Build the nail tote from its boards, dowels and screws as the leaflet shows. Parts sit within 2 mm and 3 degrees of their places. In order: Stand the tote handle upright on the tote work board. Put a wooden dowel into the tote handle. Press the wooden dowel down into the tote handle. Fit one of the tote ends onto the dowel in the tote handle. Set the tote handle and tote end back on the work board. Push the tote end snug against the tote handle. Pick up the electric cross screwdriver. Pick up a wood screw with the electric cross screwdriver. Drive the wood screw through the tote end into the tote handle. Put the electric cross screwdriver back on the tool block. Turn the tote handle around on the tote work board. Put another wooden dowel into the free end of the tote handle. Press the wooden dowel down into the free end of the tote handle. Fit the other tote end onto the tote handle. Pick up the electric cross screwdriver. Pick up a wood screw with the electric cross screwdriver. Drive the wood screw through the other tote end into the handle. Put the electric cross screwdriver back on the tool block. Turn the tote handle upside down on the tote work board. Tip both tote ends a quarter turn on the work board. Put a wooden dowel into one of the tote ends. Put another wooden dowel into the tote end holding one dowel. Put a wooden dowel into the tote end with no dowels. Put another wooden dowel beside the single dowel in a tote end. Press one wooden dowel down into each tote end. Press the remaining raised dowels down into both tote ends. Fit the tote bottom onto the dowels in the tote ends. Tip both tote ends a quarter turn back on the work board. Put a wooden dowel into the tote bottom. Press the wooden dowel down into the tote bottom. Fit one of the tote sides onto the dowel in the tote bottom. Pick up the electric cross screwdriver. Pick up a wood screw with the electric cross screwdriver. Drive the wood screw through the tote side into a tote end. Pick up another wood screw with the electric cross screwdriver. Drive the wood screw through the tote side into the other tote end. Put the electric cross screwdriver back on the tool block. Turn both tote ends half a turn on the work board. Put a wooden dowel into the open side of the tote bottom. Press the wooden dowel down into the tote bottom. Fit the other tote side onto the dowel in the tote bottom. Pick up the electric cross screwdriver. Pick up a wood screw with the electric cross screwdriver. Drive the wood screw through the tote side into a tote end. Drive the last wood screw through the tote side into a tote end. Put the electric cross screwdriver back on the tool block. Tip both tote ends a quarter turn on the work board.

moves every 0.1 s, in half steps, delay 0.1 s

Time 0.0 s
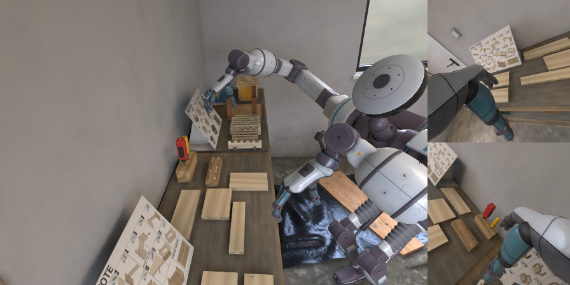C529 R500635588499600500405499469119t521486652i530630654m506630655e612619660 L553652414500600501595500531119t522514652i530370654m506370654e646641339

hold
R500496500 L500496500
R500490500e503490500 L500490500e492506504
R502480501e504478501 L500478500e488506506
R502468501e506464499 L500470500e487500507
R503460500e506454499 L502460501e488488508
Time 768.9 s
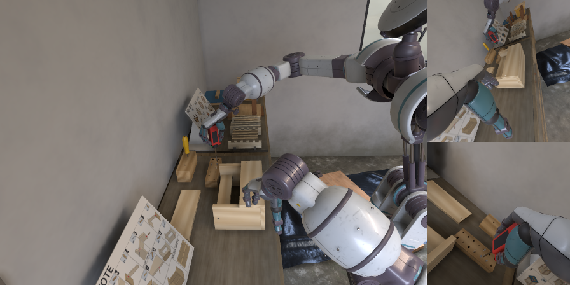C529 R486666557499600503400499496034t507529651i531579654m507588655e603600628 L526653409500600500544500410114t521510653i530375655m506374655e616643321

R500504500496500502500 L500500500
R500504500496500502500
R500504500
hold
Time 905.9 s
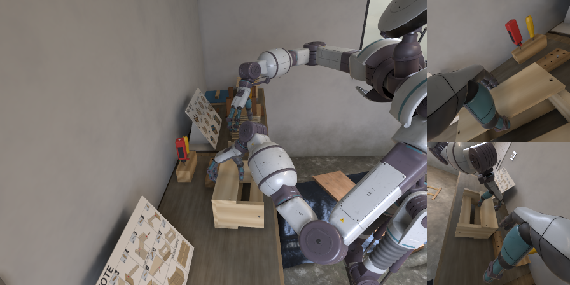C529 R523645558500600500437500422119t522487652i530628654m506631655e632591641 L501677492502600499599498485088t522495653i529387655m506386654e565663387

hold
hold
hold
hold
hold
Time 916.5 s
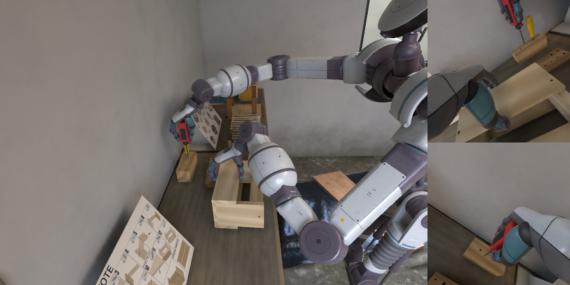C529 R453655554500600500400500505035t522529653i531584654m506585655e579597611 L501677492502600499599498485088t521495653i529387655m506386654e566663387

R608520510497488497500e578502563
R596526508497488497500e573506553
R570532505
R544538502498496499500
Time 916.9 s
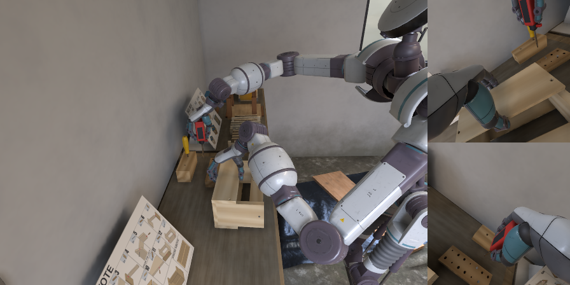C529 R473658556499600499400499498035t522529653i531584654m506585655e594597623 L501677492502600499599498485088t521495653i529387655m506386654e566663387

R520536501
R506526502500498497500
R500512500
hold
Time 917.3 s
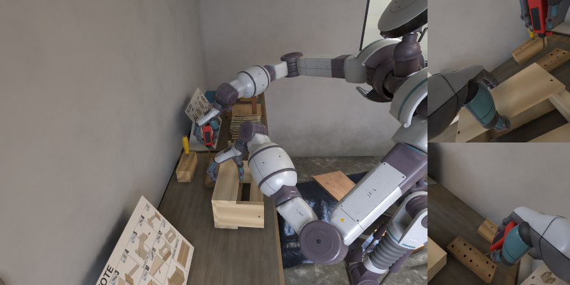C529 R479665557500600499400500496035t522529653i531584654m506585655e599600626 L501677492502600499599498485088t521495653i529387655m506386654e566663387

hold
R501502498
R501506498
R503510497503500500500
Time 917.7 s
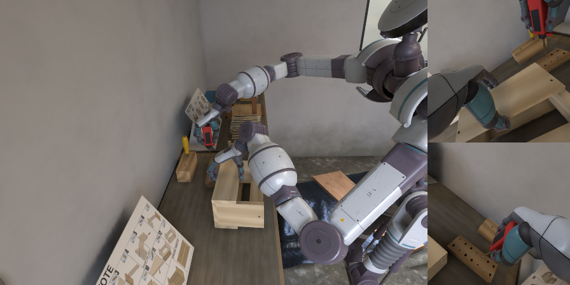C529 R479665557500600499400500496035t522529653i531584654m506585655e599600626 L501677492502600499599498485088t521495653i529387655m506386654e566663387

R501510498
R501508498
R502506501
hold
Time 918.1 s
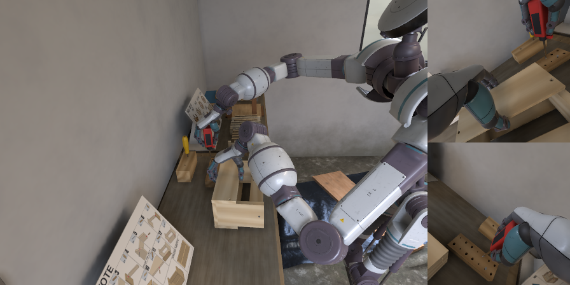C529 R479668556501600500400501496035t522529653i531584654m506585655e599601625 L501677492502600499599498485088t521495653i529387655m506386654e566663387

hold
hold
hold
R497500500
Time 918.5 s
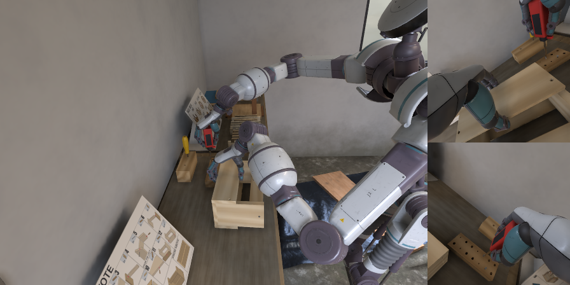C529 R480668557501600500400501496035t522529653i531584654m506585655e599601625 L501677492502600499599498485088t521495653i529387655m506386654e566663387

R497502500
R498504499m501484494
R500506500
R500506500
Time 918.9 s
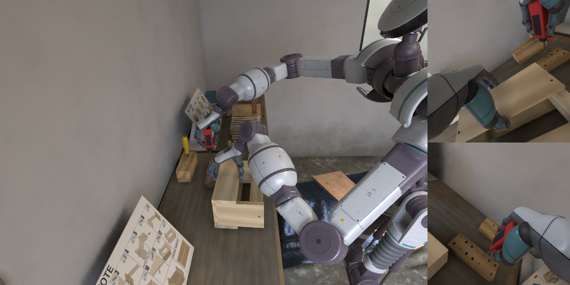C529 R479668557501600500400501496035t522529653i531584654m506585655e599601625 L501677492502600499599498485088t521495653i529387655m506386654e566663387

hold
hold
hold
R500502500
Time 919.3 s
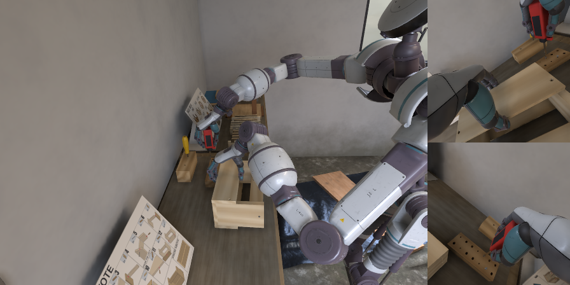C529 R479669557500600500400500496035t522529653i531584654m506585655e599602625 L501677492502600499599498485088t521495653i529387655m506386654e566663387

hold
hold
R500498500
R500492500
R497480500
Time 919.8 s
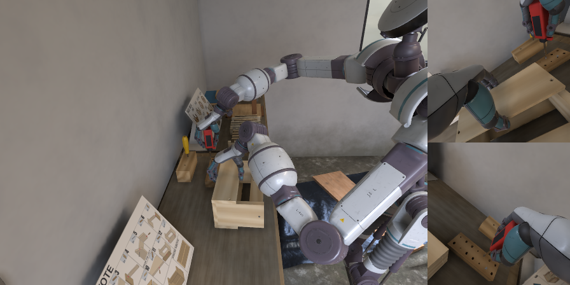C529 R480669557500600500400500496035t522529653i531584654m506585655e599602625 L501677492502600499599498485088t521495653i529387655m506386654e566663387

R497466500
R498450499
R503442497
R511432486500498500500
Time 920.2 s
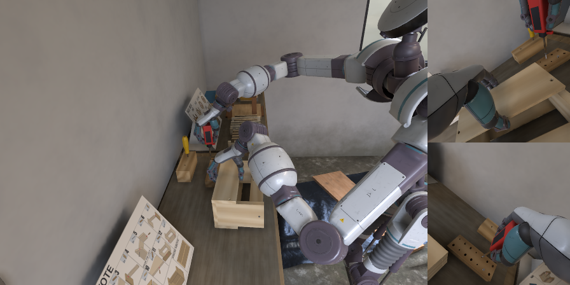C529 R480662557500600500400500496035t522529653i531584654m506585655e599600626 L501677492502600499599498485088t521495653i529387655m506386654e566663387

R521426474500494500500e503468505
R535422456500490500500e503466505
R548422444501488498500e503468505
R555426434501486498500e502472504 Lt504456495
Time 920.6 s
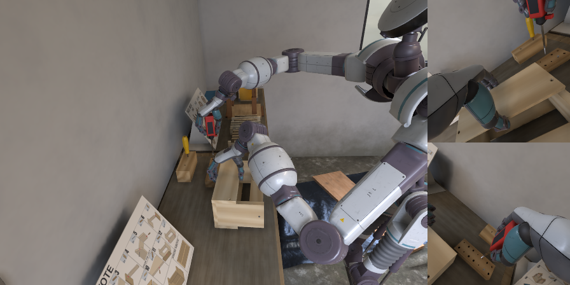C529 R485647550500600500400500491035t522529653i531584654m506585655e600594627 L501677492502600499599498485088t521495653i529387655m506386654e566663387

R555424434500484500500e500472503
R555424434498484499500e497470500
R558426434500486497500
R558438434500486497500
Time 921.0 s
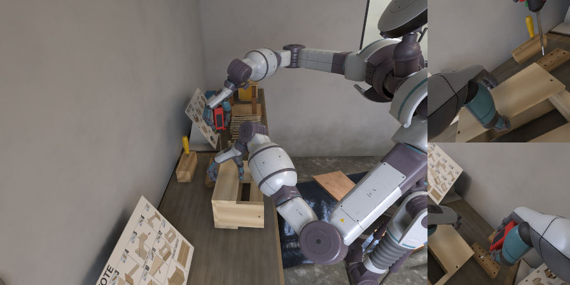C529 R496633537500600500402500481035t522529653i531584654m506585655e600589628 L501677492502600499599498485088t521495653i529387655m506386654e566663387

R554458436500486497500
R545490447498488499500
R534512461498492499500
R519524477
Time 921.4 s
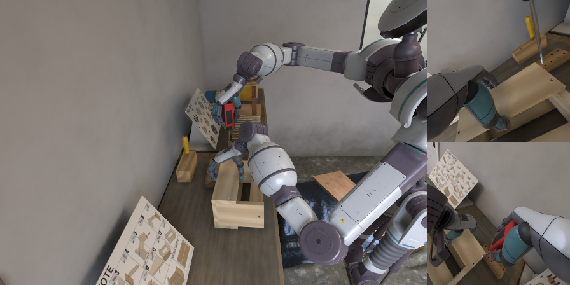C529 R507627525500600500404500473035t522529653i531584654m506585655e599586627 L501677492502600499599498484088t522495653i529387655m506386654e565663387

R506520489
R500512497
hold
hold
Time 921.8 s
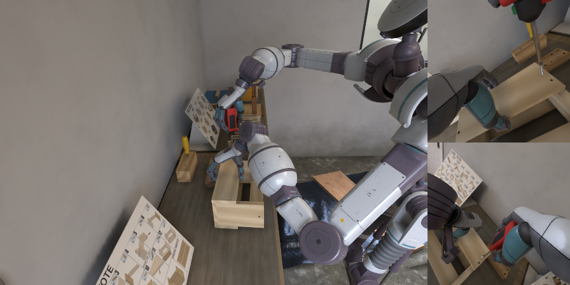C529 R508630523500600500404500472035t522529653i531584654m506585655e598588626 L501677492502600499599498485088t522495653i529387655m506386654e565663387

R502500501
R503502503
R507504503
R511506506
R513506506e512494507
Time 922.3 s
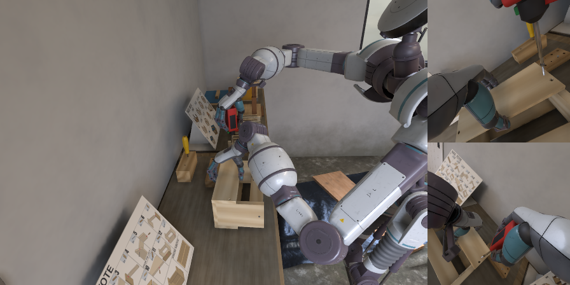C529 R509631524500600499404500472035t522529653i531584654m506585655e599588627 L501677492502600499599498485088t522495653i529387655m506386654e565663387

R513506506
R510502503
R506502502
R502500501
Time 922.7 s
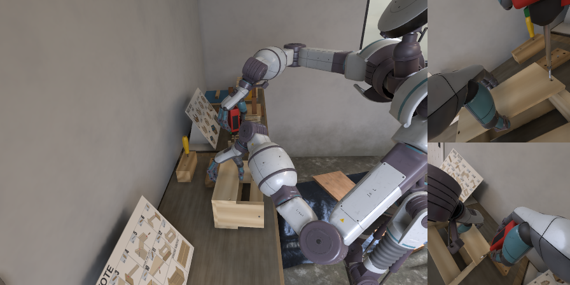C529 R512632525500600499404500472035t522529653i531584654m506585655e601588628 L501677492502600499599498485088t522495653i529387655m506386654e566663387

hold
hold
hold
hold
